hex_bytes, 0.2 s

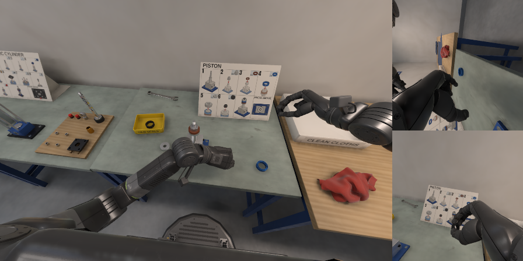R 299 349 369, -49 80 35, 19 -29 94, 10, tips 16 34 124, 24 57 125, 6 61 125, -10 43 56, -22 42 51. L 108 538 288, 27 75 61, -91 0 41, 43, tips 15 -7 125, 15 -87 126, 6 -44 74, -10 -40 66, -21 -40 59. Base. Head 6 50. Camera 639, 0 78 63, 100 0 0

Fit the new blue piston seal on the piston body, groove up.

800800800800800800FFF8008008008008008008008008008008008008008008007AA5F58FF8777FC8738D3800800800800800800800800800800800800800800800800800800800800
